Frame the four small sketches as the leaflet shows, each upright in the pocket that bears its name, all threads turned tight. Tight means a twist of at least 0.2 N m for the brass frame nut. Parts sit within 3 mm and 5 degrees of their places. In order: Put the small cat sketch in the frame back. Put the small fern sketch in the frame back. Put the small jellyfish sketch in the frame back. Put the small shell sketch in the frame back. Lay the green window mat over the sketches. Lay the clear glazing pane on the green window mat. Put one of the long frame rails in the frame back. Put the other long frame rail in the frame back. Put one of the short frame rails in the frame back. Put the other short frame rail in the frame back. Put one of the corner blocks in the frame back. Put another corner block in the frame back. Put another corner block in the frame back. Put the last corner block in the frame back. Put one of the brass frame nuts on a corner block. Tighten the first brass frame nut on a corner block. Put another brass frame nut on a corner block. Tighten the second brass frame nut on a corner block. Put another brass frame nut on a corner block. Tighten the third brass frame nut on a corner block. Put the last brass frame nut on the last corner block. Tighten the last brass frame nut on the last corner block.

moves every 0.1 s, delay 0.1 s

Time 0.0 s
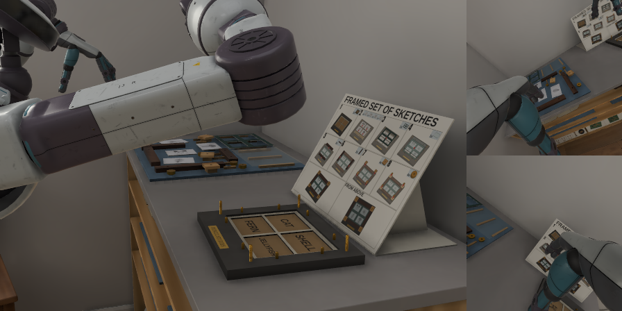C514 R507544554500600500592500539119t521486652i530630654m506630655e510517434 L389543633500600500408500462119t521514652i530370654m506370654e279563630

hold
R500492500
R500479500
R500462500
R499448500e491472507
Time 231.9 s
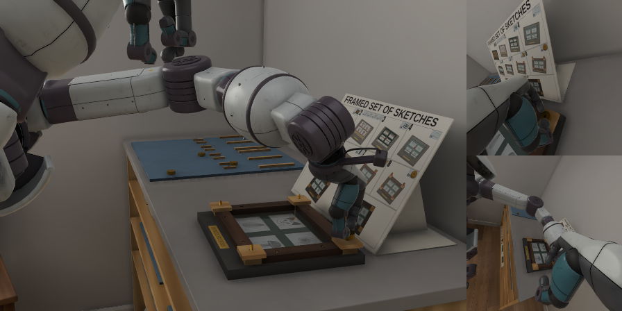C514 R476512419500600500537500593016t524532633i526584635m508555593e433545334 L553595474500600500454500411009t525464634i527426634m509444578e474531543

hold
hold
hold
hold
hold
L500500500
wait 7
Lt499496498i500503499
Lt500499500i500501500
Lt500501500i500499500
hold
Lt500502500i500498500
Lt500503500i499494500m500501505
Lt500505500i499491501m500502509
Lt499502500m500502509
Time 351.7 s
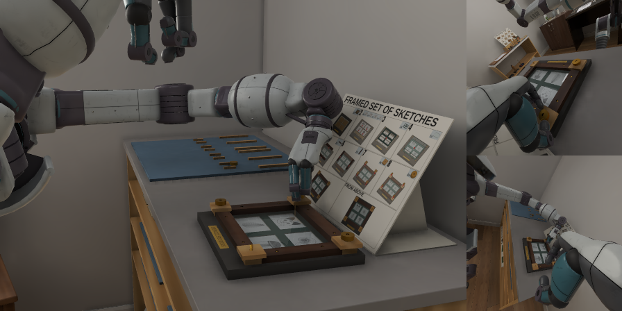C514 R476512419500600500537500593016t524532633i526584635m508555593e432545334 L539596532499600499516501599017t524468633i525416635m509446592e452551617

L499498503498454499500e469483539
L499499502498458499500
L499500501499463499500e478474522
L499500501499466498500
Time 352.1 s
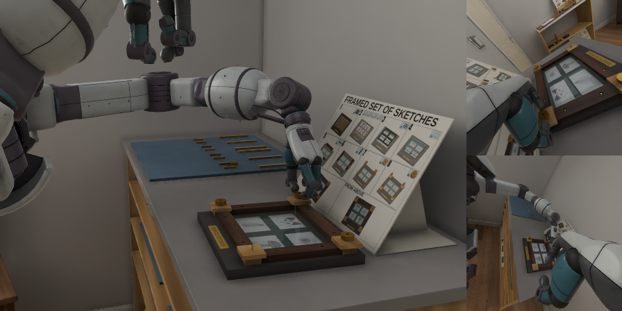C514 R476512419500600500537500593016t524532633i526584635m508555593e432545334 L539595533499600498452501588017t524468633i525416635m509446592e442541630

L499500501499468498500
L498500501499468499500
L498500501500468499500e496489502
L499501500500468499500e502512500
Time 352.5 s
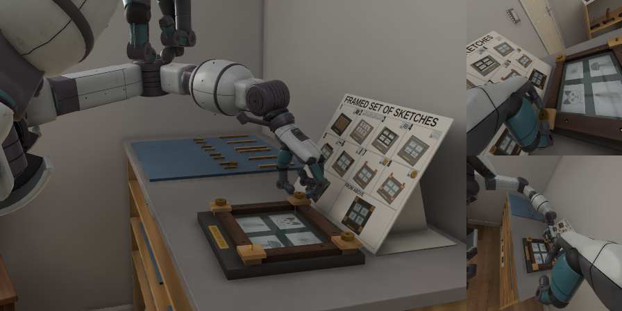C514 R476512419500600500537500593016t524532633i526584635m508555593e432545334 L538595533500600498417502555017t524468633i525416635m509446592e438532632

L499501500500466500500e508521495
L499501500501462500500
L499499500502459499500
L498500499502454499500e524491472
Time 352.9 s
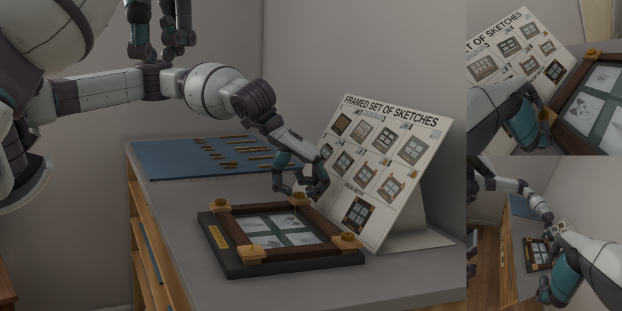C514 R476512420500600500537500593016t524532633i526584635m508555593e431544334 L538596534501600498400501506017t524468633i525416635m509446592e443537628

L498500499501449500500e529490464
L499500499502447500500
L500499499503447500500e534493450
L499500497502447501500e531475444
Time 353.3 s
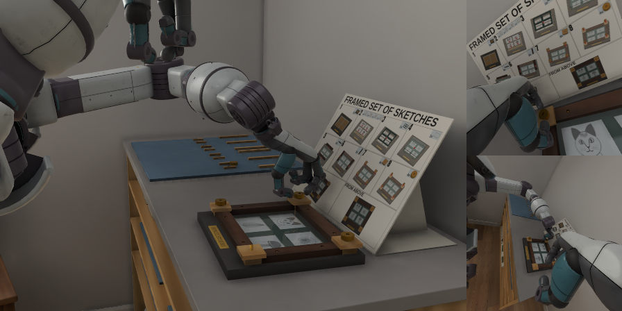C514 R476512419500600500537500593016t524532633i526584635m508555593e432545334 L537596534501600498423500436017t524468633i525416635m509446592e455534612

Re500500500 L499499497502447501500e524453439
L499498498503447501500e519444434
L500499499503447501500i500501500e515455435
L501500499502454501500t500496500i501505500e512477449
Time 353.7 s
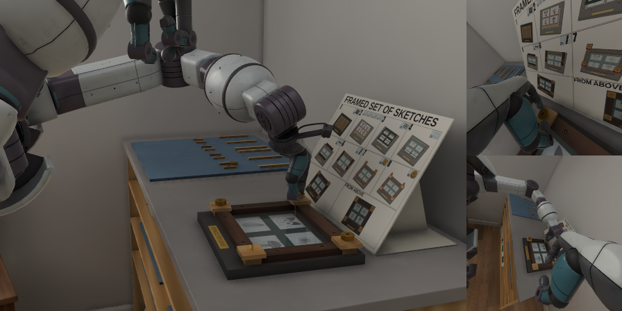C514 R476512419500600500537500593016t524532633i526584635m508555593e433545334 L537597533501600499491500400017t524468633i525416635m509446592e464515587

L501501499501463501500t500493500i501508500e512510473
L500503500501477501500t500490500i501505500
L500504501t500502499i500500499
L500502500t500501498i500502498m500500499
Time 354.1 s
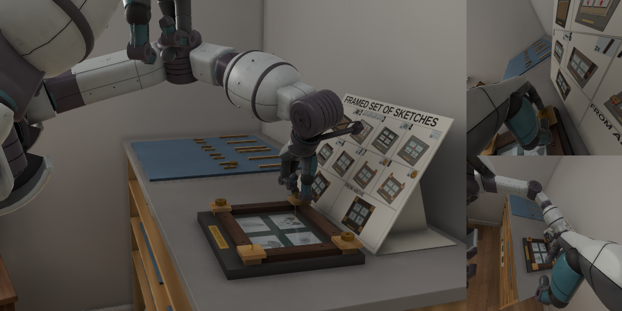C514 R476512420500600500537500593016t524532633i526584635m508555593e432545334 L537597532500600500536501407009t524462634i526422636m509446592e467518580

Lt501498497i501505497m500501496
Lt501494498i501507498
Li501506498m500500496
Lt501493499i501507498m500500496
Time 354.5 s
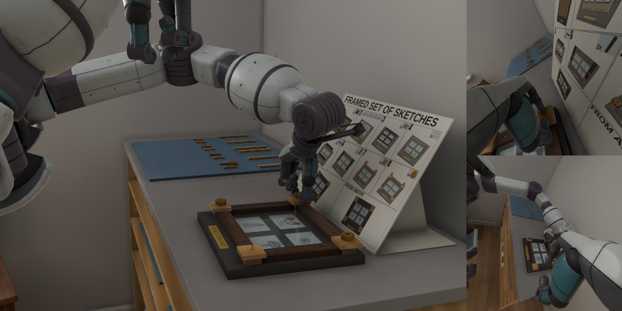C514 R476512419500600500537500593016t524532633i526584635m508555593e432545334 L537598533499600501536501407008t524463632i526423634m509446589e467519580

L500500500500510500500t501493498i501507498m500500496e497492503
L501500500500524500500m500500496e491478507
L500500502500537500500i501508497m500500496e486471515
L500500502499547500500m500500496e483480530
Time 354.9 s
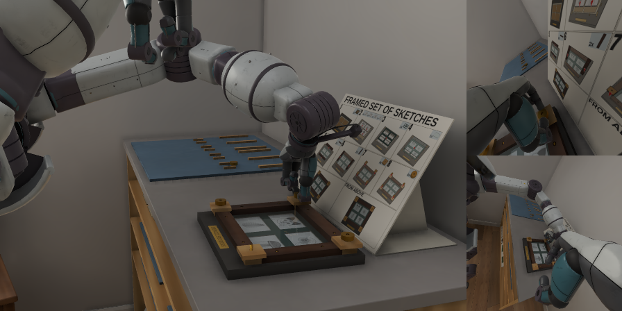C514 R476512419500600500537500593016t524532633i526584635m508555593e432545334 L537597533500600501513501401007t524462632i526423635m509446584e464511583

L501500502499551500500
L501501502499552500500m500499498
L501500501499553500500
L502500501499553499500m500498498e472501550
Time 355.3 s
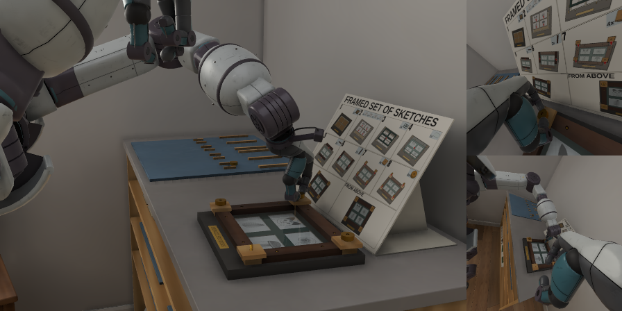C514 R476512420500600500537500593016t524532633i526584635m508555593e432545334 L537597533500600501440501420008t524462632i526423635m509446580e454508601

L502500501499552499500
L502500501498552500500e470511549
L502501500498548500500
L501500500498542499500e480514531
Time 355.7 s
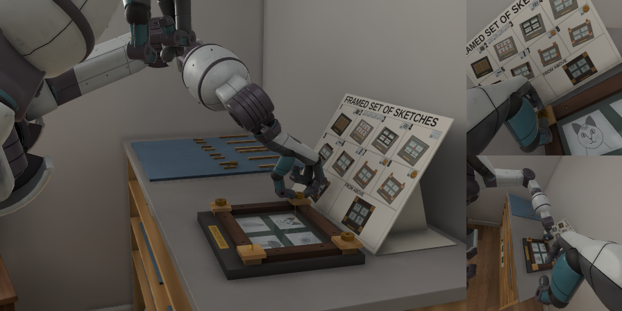C514 R476512420500600500537500593016t524532633i526584635m508555593e432545334 L538597534501600501401501485009t524462632i526423635m509444578e443511620

L501500500498537500500
L501500499498533500500
L501501499498530500500e493516514
L501501499498529501500
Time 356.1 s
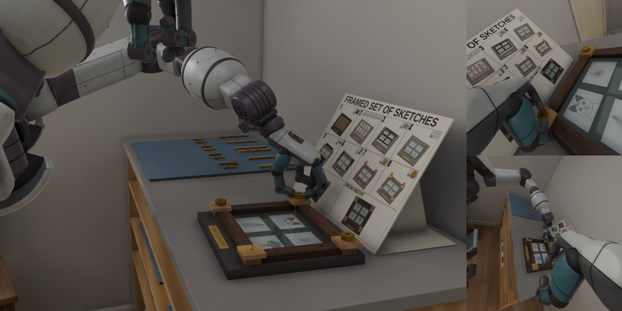C514 R476512419500600500537500593016t524532633i526584635m508555593e432545334 L538597533502600500407502538009t524462632i526423635m509444578e438517627

L501500499498529501500e501535511
L501500498499530501500e504555511
L501501499499531500500e508564505
L500501499499532500500e511562497
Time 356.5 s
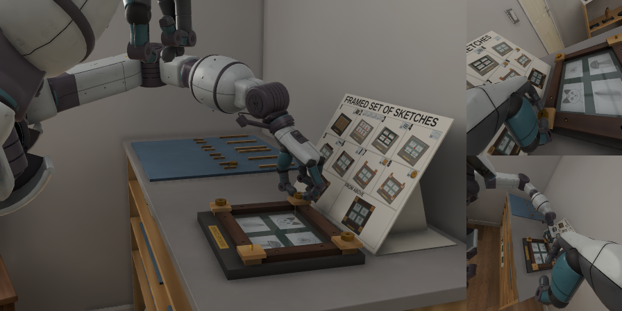C514 R476512419500600500537500593016t524532633i526584635m508555593e432544334 L539597533501600498433502574009t524463632i526424635m509444578e440537631

L500501499500535501500
L500501498501538501500
L500501498501542501500
L500501498500546501500
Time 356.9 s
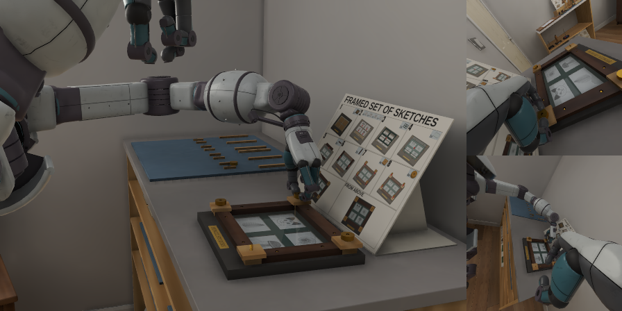C514 R476512419500600500537500593016t524532633i526584635m508555593e432545334 L539597533501600497480503598009t524463632i526423635m509444578e448552623

L500501498501547501500e532506455
L500500498501541501500
L500500499502529501500t501496499i501505498
L499500500502515501500t500499500i500501500
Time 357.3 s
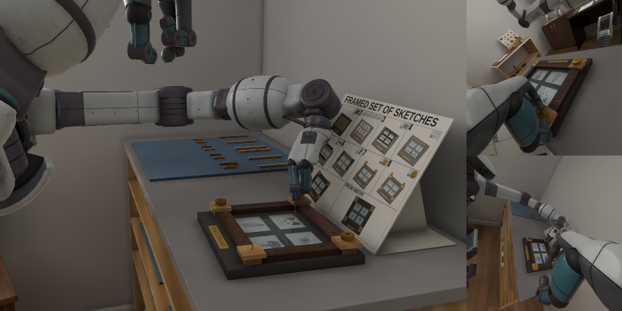C514 R476512419500600500537500593016t524532633i526584635m508555593e432545334 L539597532500600496541504591009t525463632i526424635m509444578e459555607

L500499500t499500500i500499500
Lt500501500e501494498
L500500500i500499500
Lt500502500
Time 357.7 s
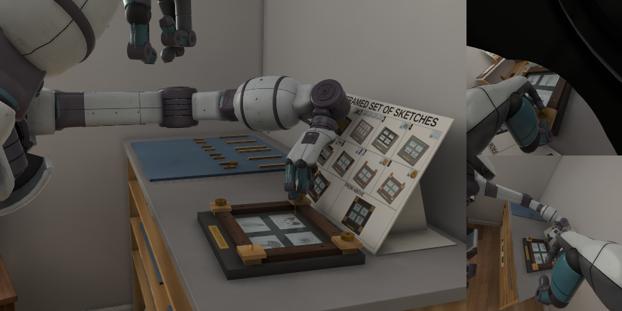C514 R476512420500600500537500593016t524532633i526584635m508555593e432545334 L539597532499600497548503587011t525464633i526422635m509444578e460554605

Lt500504500i500496500
Lt499506500i499494500m500501506
Lt499503500m500501507
Lt500500501m500500507
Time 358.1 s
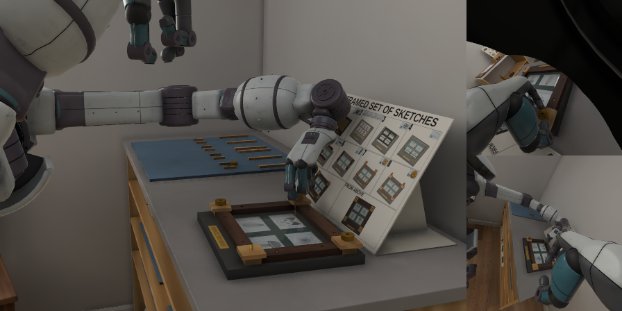C514 R476512419500600500537500593016t524532633i526584635m508555593e432545334 L539597532499600498548503587018t524469633i526417635m509445582e460553605

L500500500500495500500m500500507
L500498500500483500500t500499500m500500506
L500497502500470500500m500501505e480499532
L500497504500458499500
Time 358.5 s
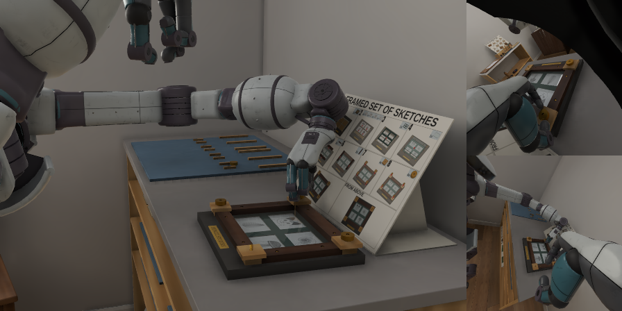C514 R476512419500600500537500593016t524532633i526584635m508555593e432545334 L539596532499600498533502594018t524468633i525415635m509445590e456553612

L499497503499452499500m500500502e467490546
L499497502499454499500
L499498502499458499500
L499500501498461499500e476477525
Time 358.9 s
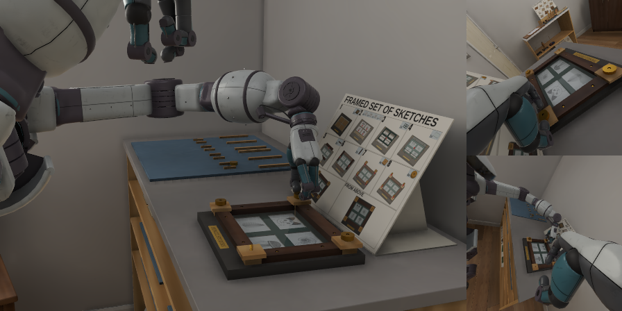C514 R476512420500600500537500593016t524532633i526584635m508555593e432545334 L539595533499600499468501595018t524468633i525415635m509445593e444547627

L499500501499464498500
L499499502499467498500
L499500501499468499500
L499500501500467499500e496491503
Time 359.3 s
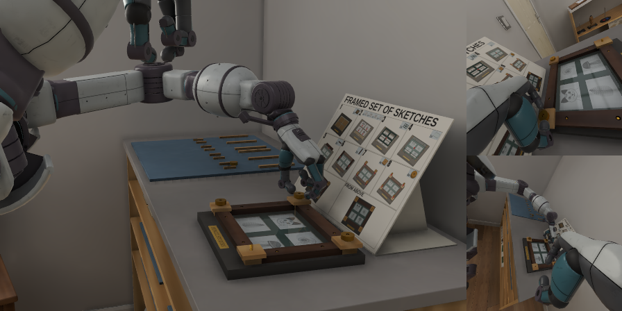C514 R476512419500600500537500593016t524532633i526584635m508555593e432545334 L539595533500600498425502566018t524468633i525415635m509445593e439536632

L498500500500467499500e502514500
L499501500500466500500e506522497
L499500501501462500500
L499499500502459499500
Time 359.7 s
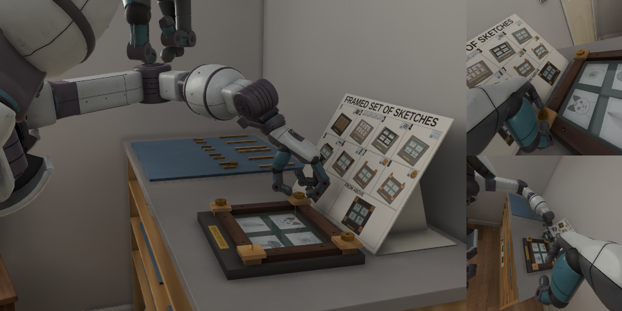C514 R476512420500600500537500593016t524532633i526584635m508555593e432545334 L538596534500600497402501521018t524468633i525415635m509445593e441541630

L498499499502454499500
L498499498502450500500e530490463
L499499499502448500500
L499499499502447500500e533487451
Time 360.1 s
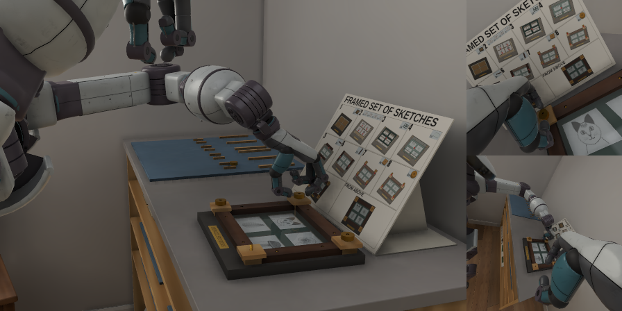C514 R476512419500600500537500593016t524532633i526584635m508555593e432545334 L537596534501600498411500454018t524468633i525415635m509445593e452539617

L499501498502447501500e530465445
Re499499500 L500499498503447501500e525445439
L500498498503447501500e520442434
L500499498502448501500t500499500i500501500e515449434
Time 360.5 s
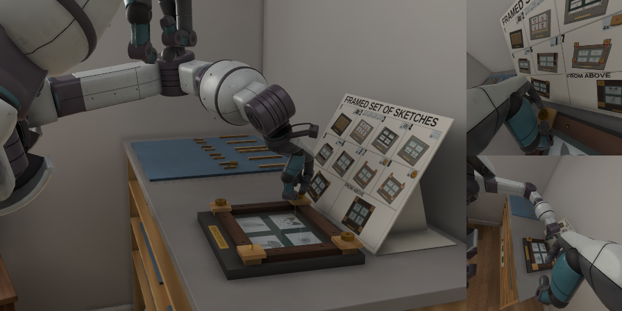C514 R476512419500600500537500593016t524532633i526584635m508555593e432545334 L537597533501600499470499405018t524468633i525415635m509445593e462521594

L500499499502454501500t500496500i500505500e512473448
L501499499502463501500t500492500i501508500
L500503500501478501500t500490500i501505500e509518488
L500503501500491501500t500495500i500501500
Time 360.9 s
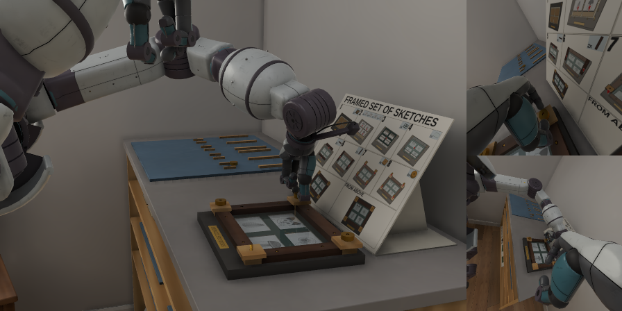C514 R476512419500600500537500593016t524532633i526584635m508555593e432545334 L537597532500600501531501405010t524463633i526421635m509445593e466517580

Lt500503499i500502499m500500499
L500501501t501500498i501505498m500501496
Lt501496497i501508496
L500501500t501495498i501506497m500500496
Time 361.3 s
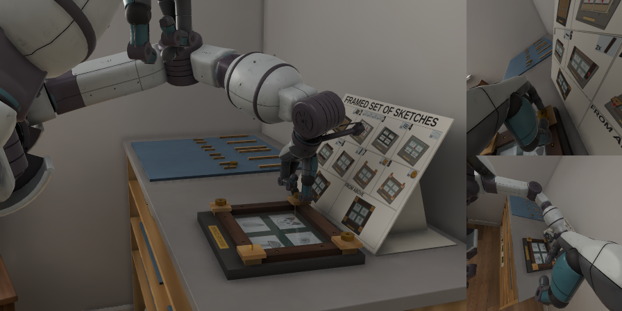C514 R476512419500600500537500593016t524532633i526584635m508555593e432545334 L537597533499600500535501406009t524463632i526423635m509446590e467519580

Lt501493498i501507498m500500496
Lt501493498m500500496
L500500500500505500500m500500496
L501500500500517500500t501493498i501508497m500500496e493479502
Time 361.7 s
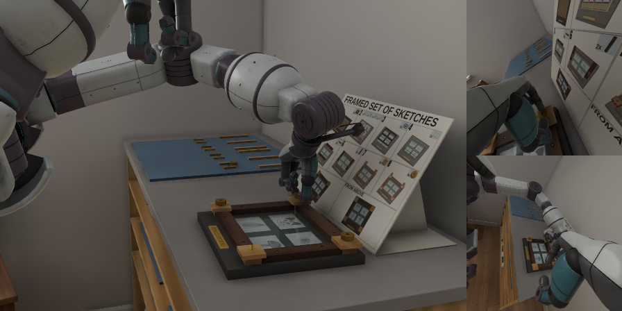C514 R476512419500600500537500593016t524532633i526584635m508555593e432545334 L537597533499600500532501405008t524462632i526423635m509446585e467518581

L501500501500531500500m500500496e489469506
L500500502500543500500
L501501502500550500500m500499497
L501501502499552500500
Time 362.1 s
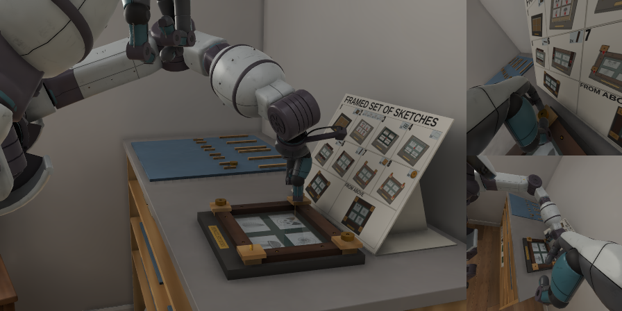C514 R475512419500600500537500593016t524532633i526584635m508555593e432545334 L537598533499600501474501403008t524462632i526423635m509445581e460508589

L501500502499552499500
L501500501499552499500e473499550
L502501501499553500500e471503550
L502501501499553500500
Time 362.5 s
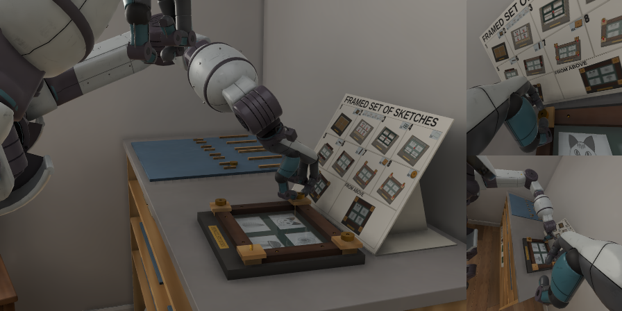C514 R476512419500600500537500593016t524532633i526584635m508555593e432545334 L537597534500600501413501450008t524462632i526424635m509445579e450507609

L502501500498550499500e472514546
L501501500497544500500
L501500500498540500500e482514528
L501501500498536500500
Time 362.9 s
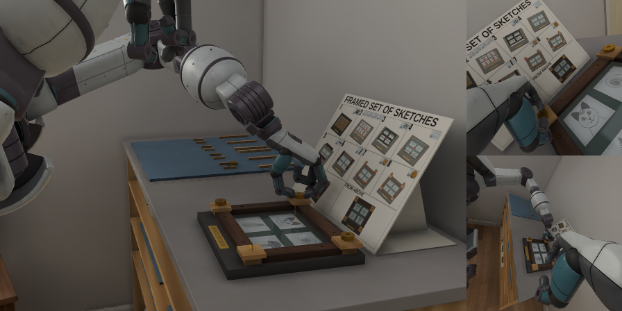C514 R476512420500600500537500593016t524532633i526584635m508555593e432545334 L538597534501600500401501516008t524462632i526423635m509445579e440512624

L501501499498532500500
L501501499498530500500
L501501499498529500500
L501501499499529501500e502541510
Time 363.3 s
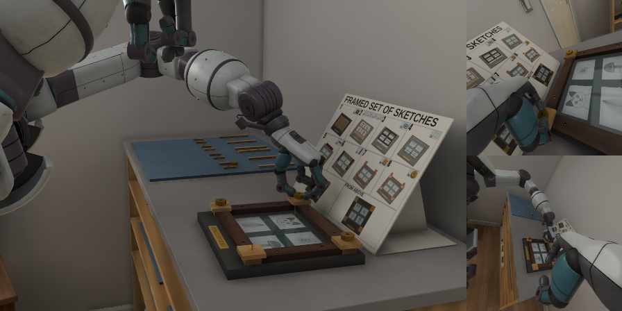C514 R476512419500600500537500593016t524532633i526584635m508555593e432545334 L539597533502600499419502559008t524462632i526423635m509445579e438521629

Re503501501 L501501498499530501500e507560507
L501501499499531501500e510567501
L500501499500533501500e514557491
L500501499500537501500
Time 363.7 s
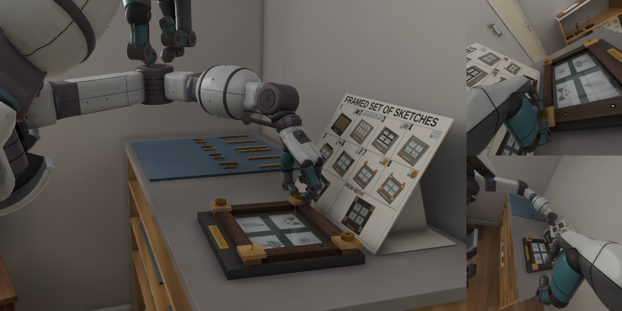C514 R476512420500600500537500593016t524532633i526584635m508555593e432545334 L539597533501600498454503589008t524463633i526424635m509445579e442546629

L500501498500540501500
L500501498500545501500e529515464
L500501498501549501500
L500501498501544501500e531501455
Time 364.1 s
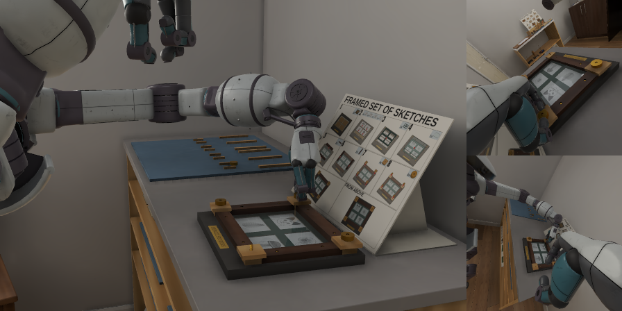C514 R476512419500600500537500593016t524532633i526584635m508555593e433545334 L539597532501600497518503598008t524462632i526424635m509445579e454554615

L499501499501535501500t501494498i501506497
L499500499502521501500t500498499i500502499
L500500500502508501500t499500500i500499500
Lt499500500
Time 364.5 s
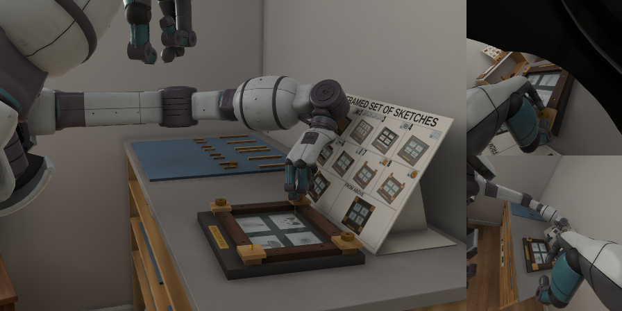C514 R476512419500600500537500593016t524532633i526584635m508555593e433545334 L539597532500600497550503587009t524463633i526423635m509445579e460554605

Lt500501500
Li500499500
Lt500503500i500498500
Lt500506501i499493499m500501503
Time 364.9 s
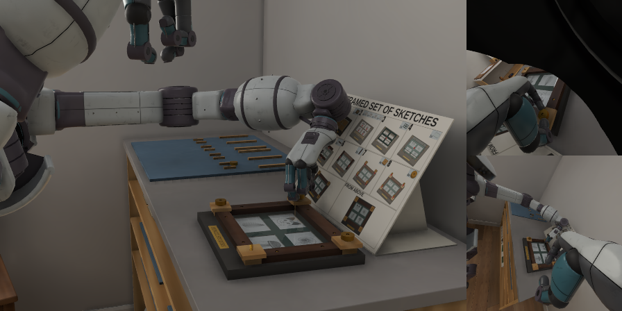C514 R476512419500600500537500593016t524532633i526584635m508555593e433545334 L539597532499600497550503587012t524465633i526421635m509445579e460554605

Li499494500m500500507
Lt500502500i499497500m500502509
L500500500500499500500t500499500m500500508
L500499500500489500500m500500506
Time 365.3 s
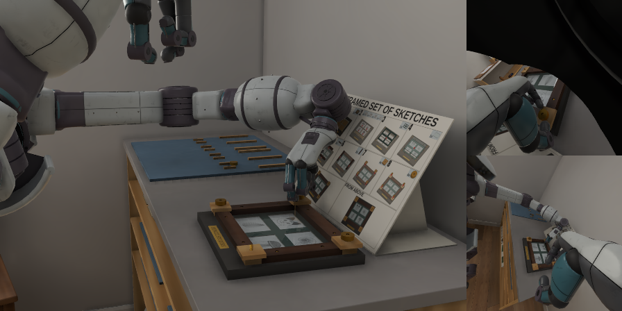C514 R476512419500600500537500593016t524532633i526584635m508555593e433545334 L539597532499600498549502587018t524469633i525416635m509446589e460554605

L500497501500475500500e485498526
L500496503500462500500t500499500m500500502
L500496503499454499500e468492546
L500498502499453499500e469488542
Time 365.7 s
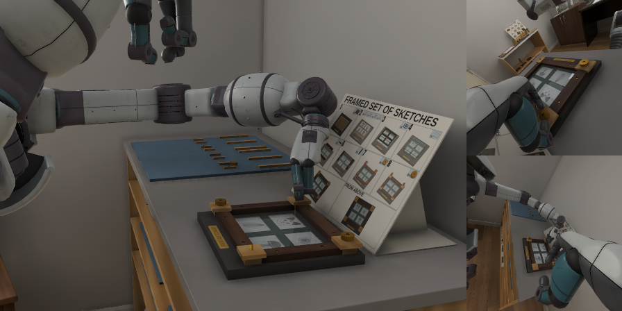C514 R476512419500600500537500593016t524532633i526584635m508555593e432545334 L539596532499600499501501600017t524468633i525416635m509446592e451552619

L499497502499456499500
L499499501498460499500e475480528
L499499501498464498500m500500501
L499499501499466498500
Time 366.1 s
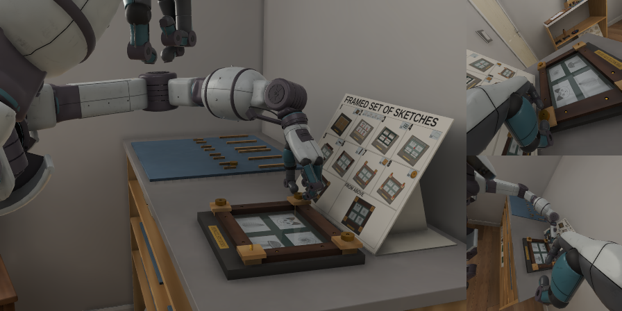C514 R476512419500600500537500593016t524532633i526584635m508555593e432545334 L539595533500600498444501583017t524468633i525416635m509446592e441543630

L498500501499467499500e489470508
L499500501500467499500e493476504
L499500500500467499500
L499500500500467499500
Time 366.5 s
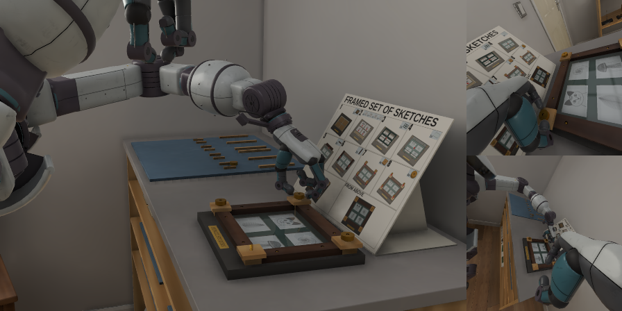C514 R476512419500600500537500593016t524532633i526584635m508555593e432545334 L538596533500600498412501547017t524468633i525416635m509446593e439533632

L499499500500465499500
L498499500501463499500
L499499500501460500500e517488479
L499499499501454500500
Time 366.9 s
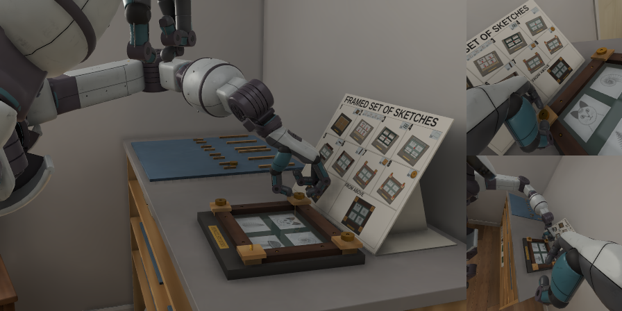C514 R476512420500600500537500593016t524532633i526584635m508555593e433545334 L538596534501600498400501494017t524468633i525416635m509446593e443529626

L499499499502450500500e529487461
L499500498502449500500e532489454
L499499498502448500500
L499500498503448501500e531501450
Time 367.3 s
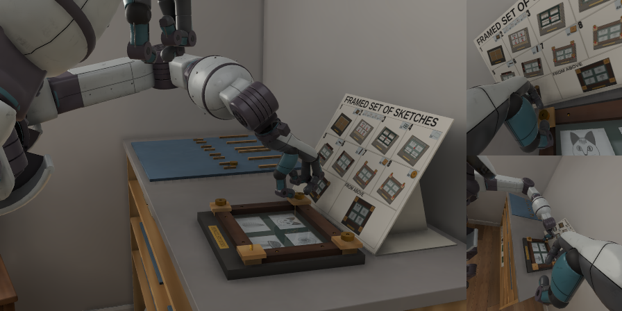C514 R476512419500600500537500593016t524532633i526584635m508555593e432545334 L537596533501600498431499427017t524468633i525416635m509446593e455526610

Re503502501 L499501498503449501500e526483445
L499501497502449501500e520461438
L500499497502452501500t500497500i500503500e514460441
L500499498502460501500t500494500i501507500e512481454
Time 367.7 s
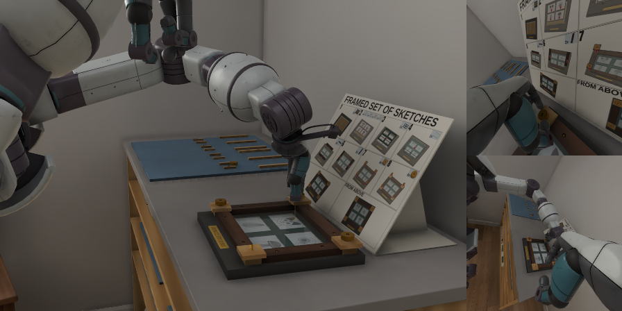C514 R476512419500600500537500593016t524532633i526584635m508555593e433545335 L537597533500600500499500400016t524467633i525416635m509446593e463516588

L500501499501472501500t500491500i501509500
L500503500501486501500t500492500i501505500
Lt500503499i500501499m500500499
L500502500t501500498i501503498m500500497
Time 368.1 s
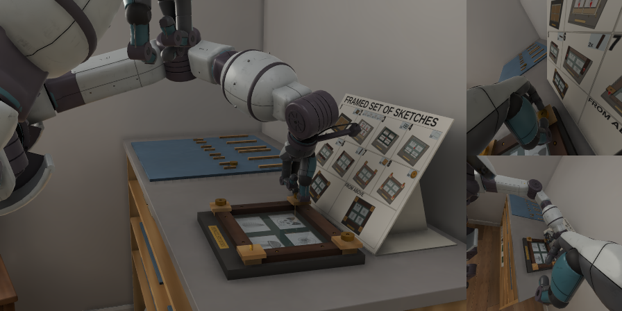C514 R476512420500600500537500593016t524532633i526584635m508555593e433545334 L537597532500600501524501403008t524462634i526422636m509446593e466516581

Lt501496497i501506497m500501496
Li501506497m500500496
Lt501493498i501508498m500500496
L500500500500506500500i501508498m500500496e497493502
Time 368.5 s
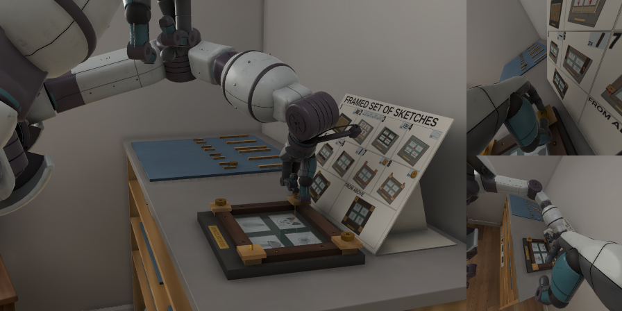C514 R476512419500600500537500593016t524532633i526584635m508555593e433545334 L537598533499600501524501403008t524462632i526423634m509446588e466516581

L500500501500519500500m500500496
L501500501500533500500m500500496
L501501502499544500500m500500496e483484531
L501501502499551500500
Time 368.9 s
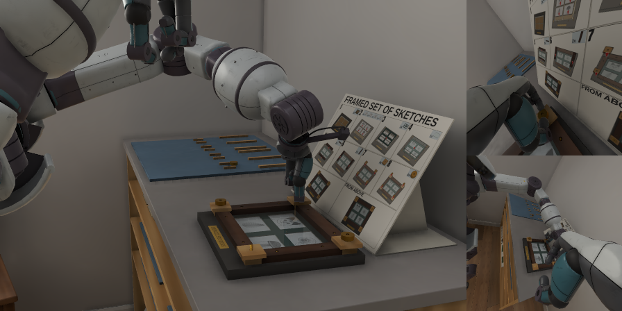C514 R476512419500600500537500593016t524532633i526584635m508555593e433545334 L537598533500600501480501402008t524462632i526423635m509446583e461510589

L501501502499554500500m500499497e475488545
L502501502499554500500
L502501501499554499500e471502551
L502501501498552499500m500499498
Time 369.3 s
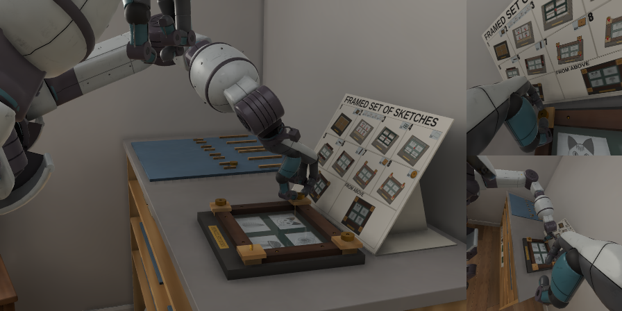C514 R475512419500600500537500593016t524532633i526584635m508555593e432545334 L537597534500600501415501447008t524462633i526423635m509445580e450508608

L502501501498549500500e472511545
L501501500498546500500
L501501500498541500500e481507526
L501501500498535500500e485504519
